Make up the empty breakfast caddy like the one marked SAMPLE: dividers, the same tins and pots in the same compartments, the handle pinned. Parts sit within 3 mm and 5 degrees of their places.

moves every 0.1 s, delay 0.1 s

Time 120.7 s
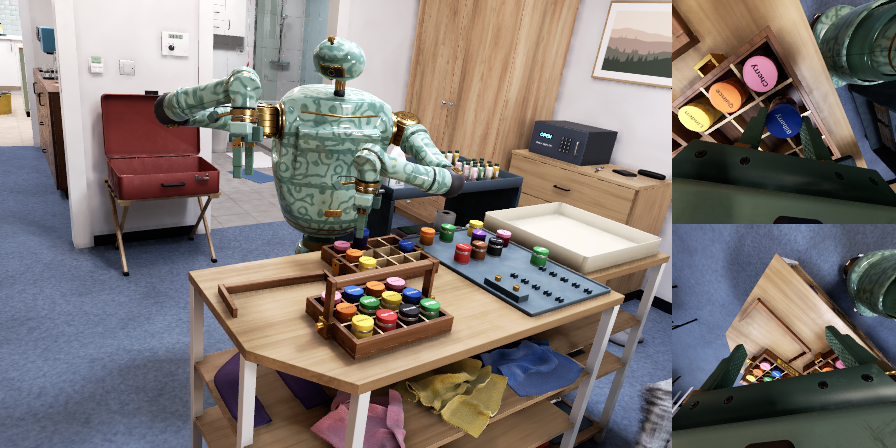C521 R449593560506598481508518598110e390564609 L530637596500600500522499598045e594600624

L500508501
L500517501499499500500e498519507
L499520502
L499516502
L500510501
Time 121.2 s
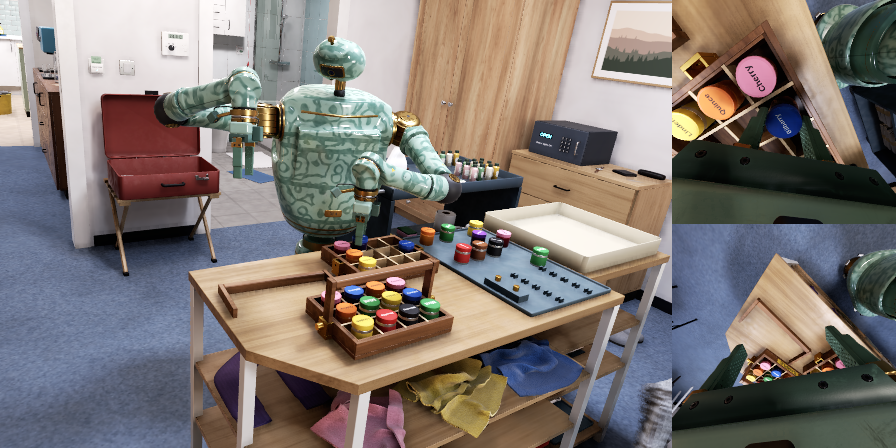C521 R449593560506598481508518598110e390564609 L530644596500600500521500598045e593606626

L500505501500500501510
L500502500500500501507
hold
hold
L500498501
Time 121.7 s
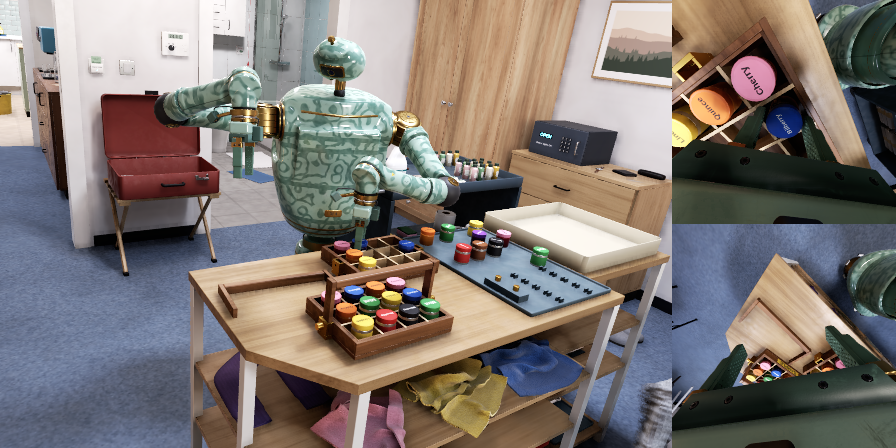C521 R449593560506598481508518598110e390564609 L530647596500600500521500598052e593609627

L500489501
L503479501500501500500
L516475502500505501500
L532477503501510502500e529489509
L547483505502514504500e538498520
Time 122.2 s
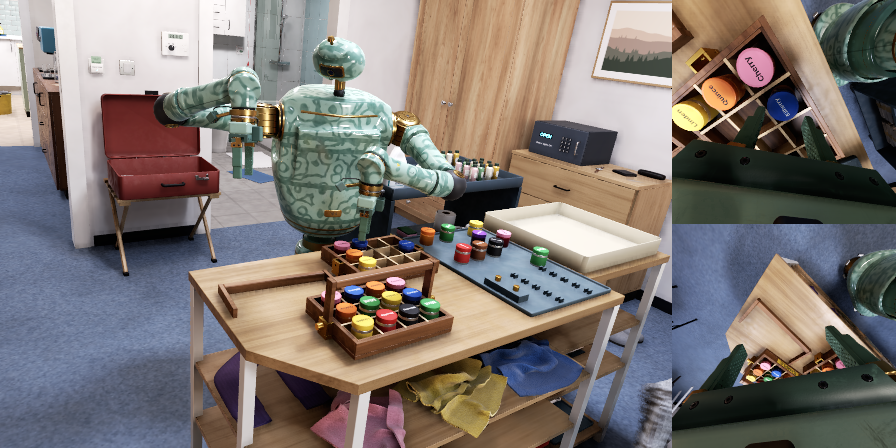C521 R449593560506598481508518598110e390564609 L534638597499600500526501597052e596603626

L555490507502517504500e543504529
L558494510502518504500e542505534
L558496514503519504508e541500537
L557498519504520504500
L555499525504520504500e538491542
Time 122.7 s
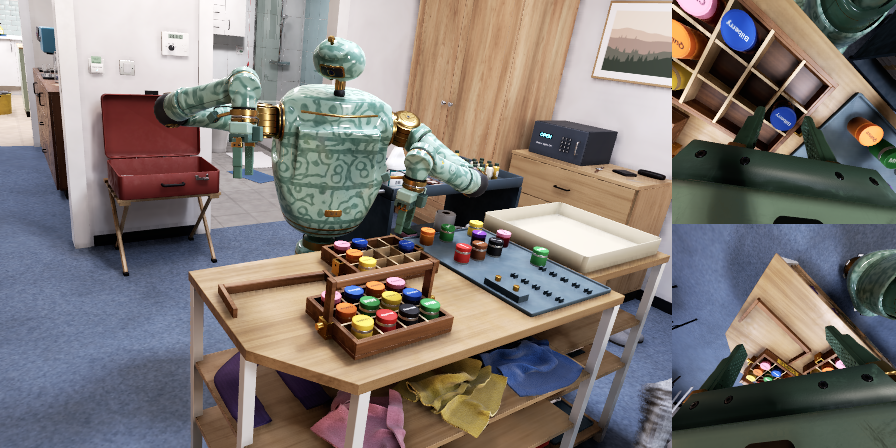C521 R449593560506598481508518598110e390564609 L564633603491599505555501583060e618603642

L553500531504520504500
L550500535505520503500
L547502541505520502500e528484549
L543503545505520502500
L539504548505519503500
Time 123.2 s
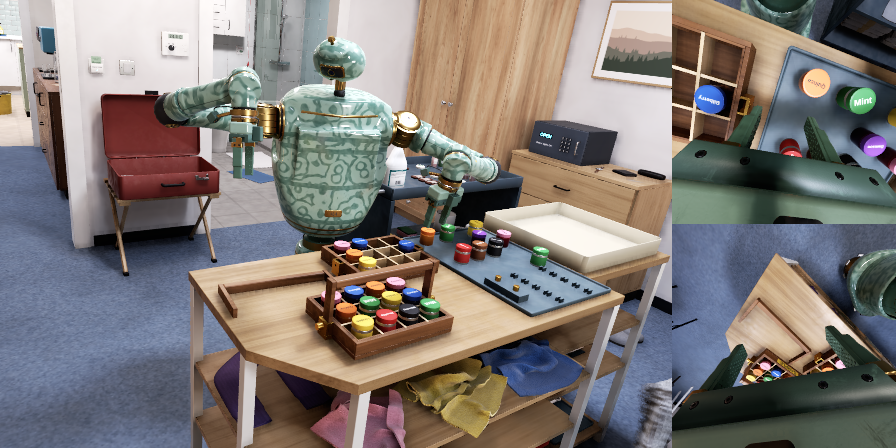C521 R449593560506598481508518598110e390564609 L590634622489598516582500558060e635598668

L535505549505518502500
L529505545505516501500
L524504538504513501500
L518503527503509501500
L512502518502506500500
